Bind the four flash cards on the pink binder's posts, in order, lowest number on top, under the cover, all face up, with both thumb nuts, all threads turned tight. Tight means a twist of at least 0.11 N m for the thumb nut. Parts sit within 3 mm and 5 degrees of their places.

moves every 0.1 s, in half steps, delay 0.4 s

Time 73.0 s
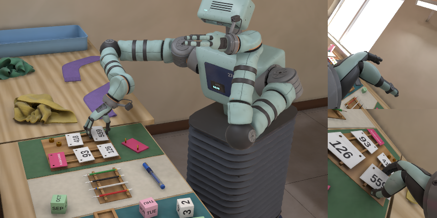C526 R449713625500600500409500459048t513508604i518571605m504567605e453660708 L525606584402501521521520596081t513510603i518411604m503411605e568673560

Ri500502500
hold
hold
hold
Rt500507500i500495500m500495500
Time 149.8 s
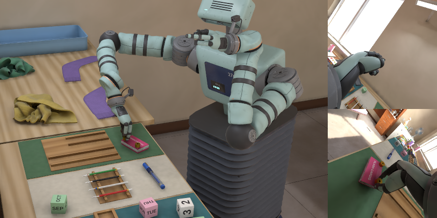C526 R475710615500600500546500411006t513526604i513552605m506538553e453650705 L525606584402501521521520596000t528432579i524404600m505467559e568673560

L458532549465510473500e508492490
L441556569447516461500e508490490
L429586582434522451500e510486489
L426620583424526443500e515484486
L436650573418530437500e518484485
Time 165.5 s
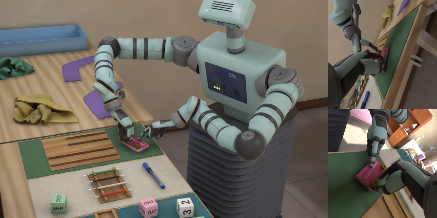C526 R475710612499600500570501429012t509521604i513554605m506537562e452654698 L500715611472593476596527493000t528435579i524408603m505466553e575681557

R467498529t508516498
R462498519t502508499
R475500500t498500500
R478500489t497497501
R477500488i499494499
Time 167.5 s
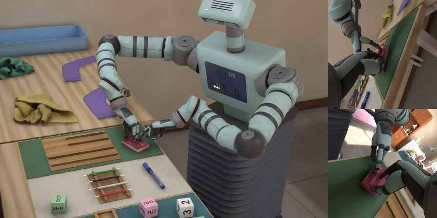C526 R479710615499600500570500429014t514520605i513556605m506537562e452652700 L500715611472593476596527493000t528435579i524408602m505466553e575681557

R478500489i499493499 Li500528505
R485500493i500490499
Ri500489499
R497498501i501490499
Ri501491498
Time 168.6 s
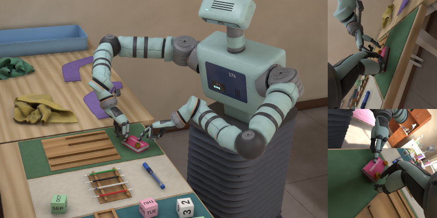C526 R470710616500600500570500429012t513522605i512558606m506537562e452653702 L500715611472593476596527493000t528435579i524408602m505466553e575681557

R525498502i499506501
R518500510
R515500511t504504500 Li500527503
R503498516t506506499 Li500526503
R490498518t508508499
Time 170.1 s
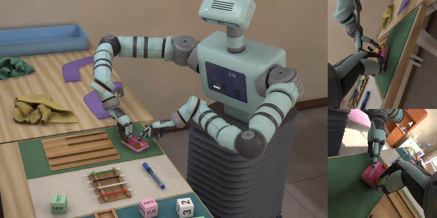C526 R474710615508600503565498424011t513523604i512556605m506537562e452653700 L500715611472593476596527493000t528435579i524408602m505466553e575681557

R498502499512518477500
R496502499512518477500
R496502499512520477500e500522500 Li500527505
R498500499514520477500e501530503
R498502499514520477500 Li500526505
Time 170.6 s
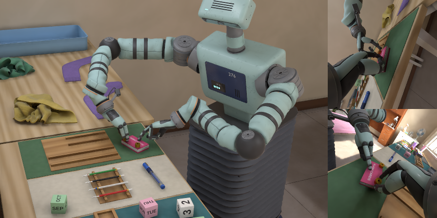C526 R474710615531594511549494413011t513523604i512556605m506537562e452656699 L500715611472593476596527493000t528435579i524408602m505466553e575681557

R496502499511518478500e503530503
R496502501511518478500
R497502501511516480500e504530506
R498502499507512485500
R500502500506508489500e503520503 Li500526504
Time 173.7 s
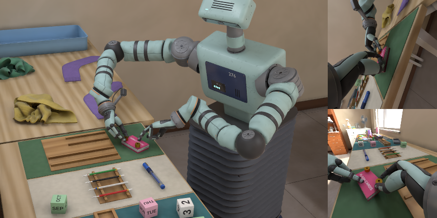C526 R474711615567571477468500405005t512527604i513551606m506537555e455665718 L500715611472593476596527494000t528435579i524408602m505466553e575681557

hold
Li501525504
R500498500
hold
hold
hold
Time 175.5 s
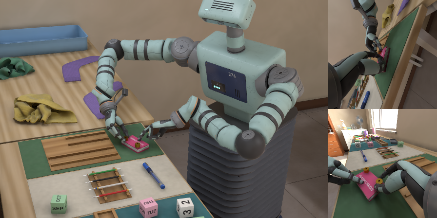C526 R474711615567570475465500406009t513524604i513554606m506538553e455663719 L500715611472593476596527493000t528435579i524408602m505466553e575681557

hold
Ri500499500
Rm500500501
Rt498499500 Li501524505
hold
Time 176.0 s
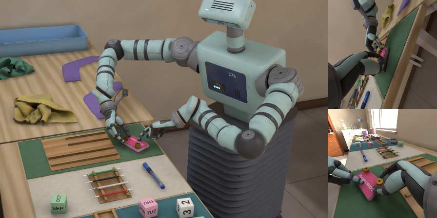C526 R474711615567570475465500406018t514518604i513560605m505536561e455664719 L500715611472593476596527493000t528435579i524408602m505466553e575681557

hold
R500500500500498500500t498500500
R501500498500494500500t497500500
R499502497500488500500
R499502497500480500500t497501500
R499502497500470500500
R497500495499462502500
R498500493499458502500t496501500 Li501524504
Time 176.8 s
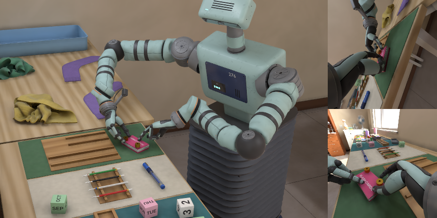C526 R474711615567570478469500405018t513517604i513559605m505536562e455664719 L500715611472593476596527493000t528435579i524408602m505466553e575681557

R500500494500456500500t496501500
R499500496500464500500
R499500497500476500500t498500500
R500500500500488500500
Rt501500500 Li500524504
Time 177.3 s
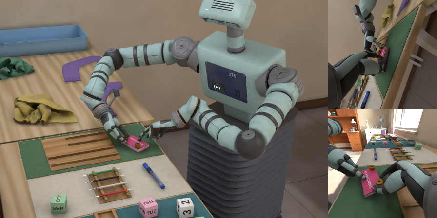C526 R474711615571571500500500400016t514519605i513559605m505536562e455671710 L500715611472593476596527493000t528435579i524408602m505466553e575681557

R502500501500498500500t502500500
hold
hold
R503498499502500501500t500504500i500496500
R502498501t500506500i500495500
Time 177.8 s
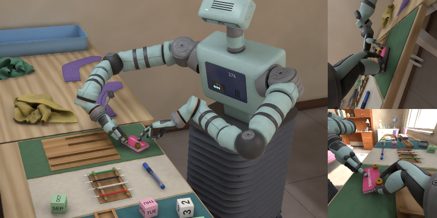C526 R474711615570571511516499401016t511519605i513560605m505536562e455673703 L500715611472593476596527493000t528435579i524408602m505466553e575681557

Ri500495500
Rt500505500i500493500
Rt500500499
Ri501491499
R502502501t500499500i501489499
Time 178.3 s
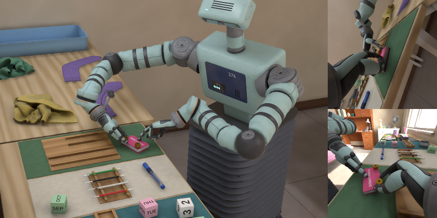C526 R474711615570571512516500401012t513523605i512559606m505536562e454673703 L500715611472593476596527493000t528435579i524408602m505466553e575681557

hold
Ri502488499
Ri502487499
Ri502486498
R503502503502502501500t502515496i504477492m500500499
R503502505502518501500t503529489i506466483m500500498
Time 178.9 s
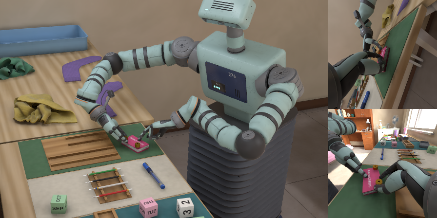C526 R474711615570571511516500401012t512522605i512557607m505536562e455673703 L500715611472593476596527493000t528435579i524408602m505466553e575681557

R500502506500536500500t505538480i508462473m500500497
R502502507498544499500i507462474e501480553
R502504507498542499500t507537481m500500497
R503504503498528499500i508462475
Rt508533483m500500497
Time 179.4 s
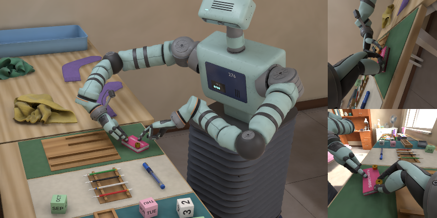C526 R474711615570571508510501401007t512523605i515549607m505536561e454672705 L500715611472593476596527493000t528435579i524408602m505466553e575681557

hold
hold
Rm500500498
hold
R500498500500500500500
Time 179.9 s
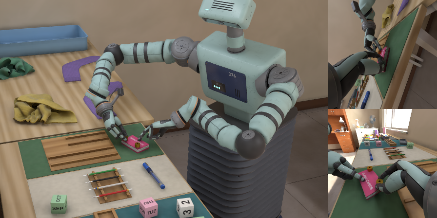C526 R474711615569571488483500402004t511526604i513550606m505537557e455667715 L500715611472593476596527493000t528435579i524408602m505466553e575681557

Rm500501498
hold
hold
Rt507530486i507466480
R500500500t503513496i503484494
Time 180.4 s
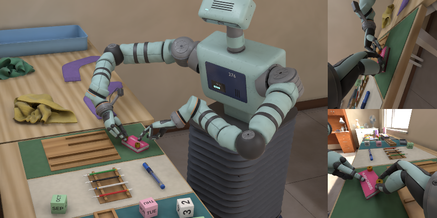C526 R474711615569571488483500401004t511526604i513550606m505537554e455667715 L500715611472593476596527493000t528435579i524408602m505466553e575681557

R500502500t500499500i500501500
Li501523504
R503502499t499498500i499501500
Rt499498500i499501499
Rt499495500i499504499m500500501
Rt500491500i499509498m500498503
Rt501490501i500507499m500499506
Rt500491501i500503500m500500504
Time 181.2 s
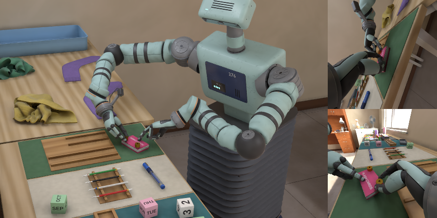C526 R474711615569571488483500402008t512524604i514553607m505538553e455667715 L500715611472593476596527493000t528435579i524408602m505466553e575681557

Rm500500505
Ri500499500m500500504
Rm500500502
Rm500500502
Rt499499500
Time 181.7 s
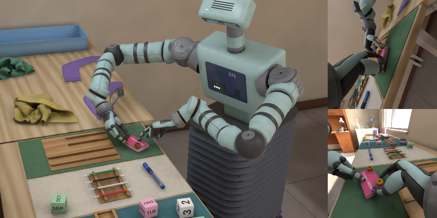C526 R474711615569571488483500402020t514515604i513560605m505537558e455668715 L500715611472593476596527493000t528435579i524408602m505466553e575681557

Rt500503500
Rt500506500 Li502524504
R500498500500498500500t500506500
R501500498500494500500t500507500
R501500496500486500500t500506500
R499500496500478500500t500507499
R500500494500470500500
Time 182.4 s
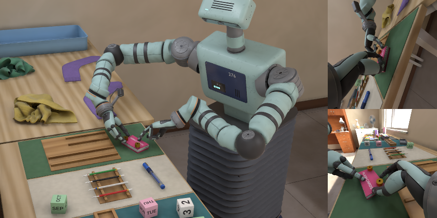C526 R474711615569571488483500402020t513515605i513559605m505536562e455668715 L500715611472593476596527493000t528435579i524408602m505466553e575681557

R502500494500462500500t500505499
R501500496500468500500
R501498496500480500500 Li501524504
R501500498500490500500t500501500i500499500
R500500500500496500500t500499500
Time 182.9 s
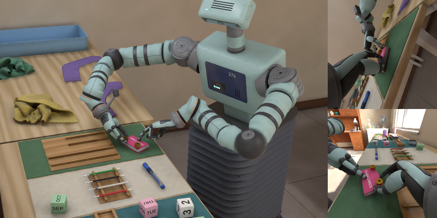C526 R474711615570571502503500400014t513521604i513559605m505536562e455671710 L500715611472593476596527494000t528435579i524408602m505466553e575681557

hold
Rt500498500i500498500
Li500524504
hold
Ri500498500
Rt500499500
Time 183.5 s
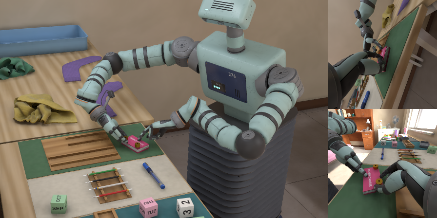C526 R474711615569571511517500401014t513521604i513560606m505536562e454673703 L500715611472593476596527493000t528435579i525408602m505466553e575681557

Ri500497499
Rt500501500i500496499
R502500501502500501500t500504501i500494500
Rt500504500i500495500
R501502503t500504500i500494500
Rt500501500i501492500
Ri501491499
R501502503503500499500i501489499
Rt500500499i501488499 Li499525505
Ri501487499
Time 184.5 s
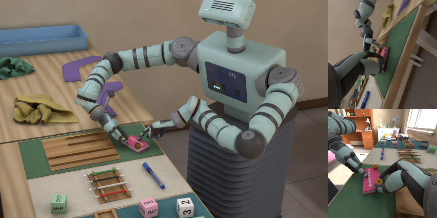C526 R474711615569571511516500401012t513523605i512559606m505536562e454672703 L500715611472593476596527493000t528435579i525408602m505466553e575681557

Ri502485498
Rt501511498i503479494
R501504503t502524492i506467485m500500498
R501502503500502500500t505536483i509461474m500500497
R498502506500524500500t505536482i509461474
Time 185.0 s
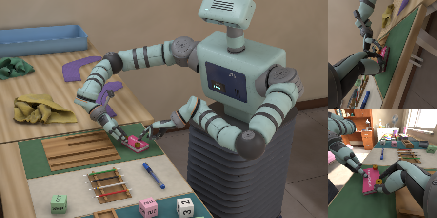C526 R474711615570571511516500401011t513522604i512557608m505536562e454672703 L500715611472593476596527493000t528435579i525407602m505466553e575681557

R496502507502550501500i508463475m500500497
R497502509501566503500m500500497 Li499526504
R497504509499568502500e504450565
R497502508498546499500m500500497
Li500526504
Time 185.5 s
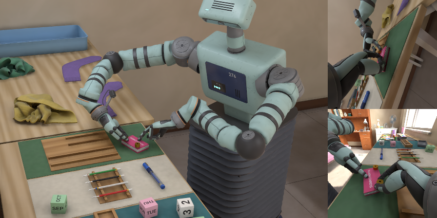C526 R475711615571571506509500400004t513526604i514548606m505536560e455672706 L500715611472593476596527493000t528435579i524407602m505466553e575681557

hold
R497502501500502500500m500501498
hold
hold
R498500499500500500500 Li500527504
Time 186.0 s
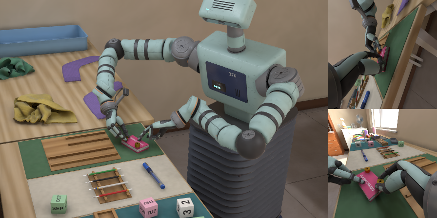C526 R475711615566571476465500406003t512527604i514549606m505536555e455663719 L500715611472593476596527493000t528435579i524407602m505466553e575680558

hold
hold
R497500501
R500498500500500500500
Rt508534482m500501499
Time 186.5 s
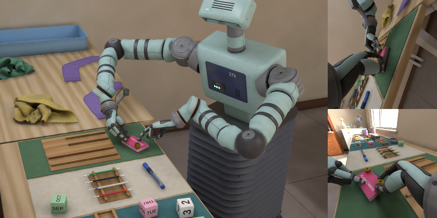C526 R475711615566571476465501406003t511527603i514548606m505537554e455663719 L500715611472593476596527493000t528435579i524407602m505466553e575681558

Li501526504
Rt502527484i506474481
Rt498523485i505476482 Li500528505
Ri505477482
R492500504t499521486i505479484 Li500529505
R491502503t497510494i501492494m500499503
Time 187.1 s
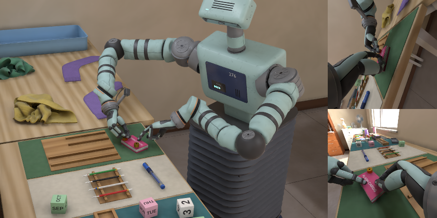C526 R476711615567571476466501406000t520536601i516535601m505538553e455663719 L500715611472593476596527493000t528435579i524406601m505466553e575681558

R488504504499502502500t493490502i497514504m500500505
Rt492478504i495528506m500499507
R488502504500502500500t492479504i495531506m500500505 Li499530505
Rt493483503i494534505m500500504 Li499531505
Rt496493501i494533503m500499503
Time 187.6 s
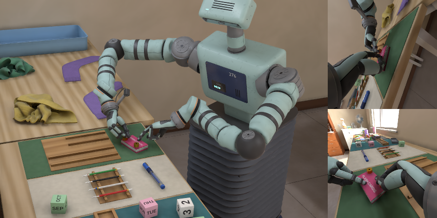C526 R476711615567571476466501406000t524539598i516534601m505538554e455663719 L500715611472593476596527494000t528435579i525406601m505466553e575681558

R492512497t497498501i495531502m500500501 Li500531505
Rt498500501i495532501m500500501
Rt499501501i495533501m500500501 Li501531505
Rt499502500i494534501
Ri499498500 Li501531504
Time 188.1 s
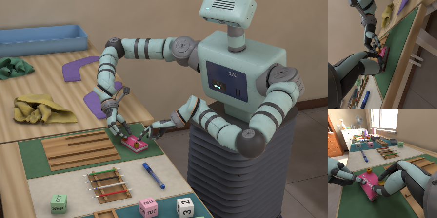C526 R475710616566571475465500406012t516517603i514547603m505537562e456662720 L500715612473593476596527494000t528435579i523407602m505466553e575680558

Rt497503500i502484501
Ri502482501
Rt497503501i502489500
Rt497502501
R501498498500498500500t496502500 Li499529503
